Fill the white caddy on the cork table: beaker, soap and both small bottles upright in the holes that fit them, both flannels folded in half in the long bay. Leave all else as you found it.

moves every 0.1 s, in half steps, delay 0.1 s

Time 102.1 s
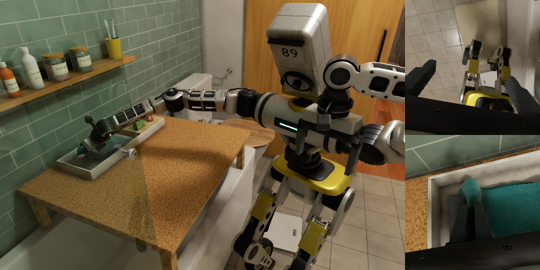C529 R365657498435569532544499590008e467603506 L568598381500600500432500574110e633557352

R500500500500500500540
R500500500500500500529
hold
hold
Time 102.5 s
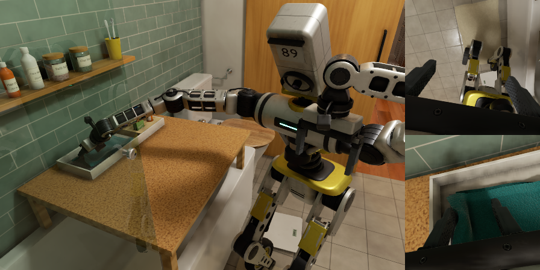C529 R365657498435569532544499590058e467603505 L568598381500600500432500574110e633557352

hold
hold
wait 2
R504490498
R508476493
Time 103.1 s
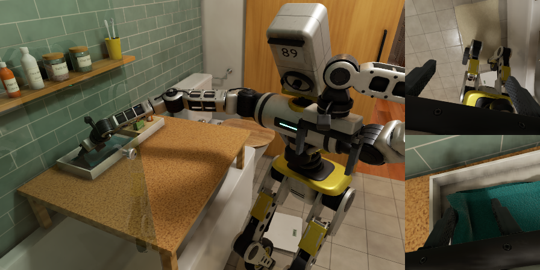C529 R365657498435569532544499590058e467603505 L568598381500600500432500574110e633557352

R517456487
R528442479500500500512e509464528
R548440473498500499500
R569446466497500498524
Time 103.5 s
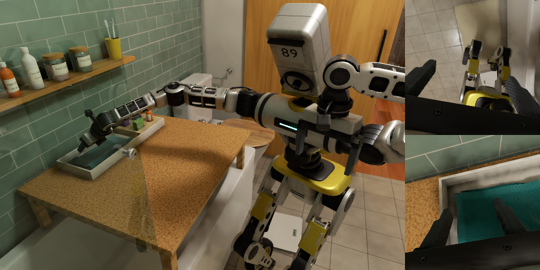C529 R370647494435569532544499590070e468598510 L568598381500600500432500574110e633557352

R581456464496500495500
R588464461495500493517
R592470461496500491500
R591474463496500491504
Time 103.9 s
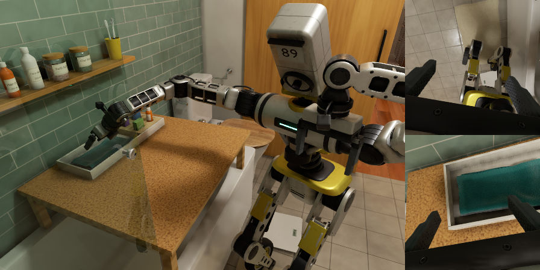C529 R388637486437572530543501590106e472594521 L568598381500600500432500574110e633557352

R584478463497502494500
R575484467499502495500
R555490477
R533496487
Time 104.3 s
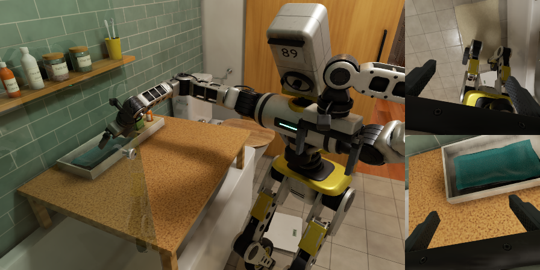C529 R405633479440575529544501590110e475594525 L568598381500600500432500574110e633557352

R515500495
R504502498
hold
hold
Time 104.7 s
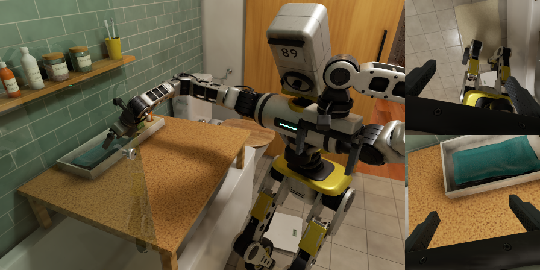C529 R408633478441575529544500590110e475594526 L568598381500600500432500574110e633557352

hold
hold
hold
hold
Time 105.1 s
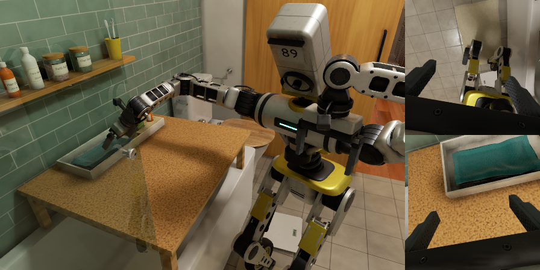C529 R408633478441575529544500590110e475594525 L568598381500600500432500574110e633557352

hold
hold
hold
hold
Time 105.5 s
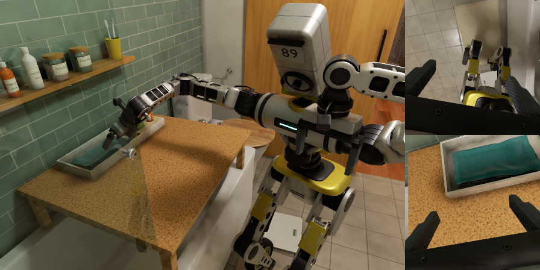C529 R408633478441575529544500590110e475594525 L568598381500600500432500574110e633557352

done
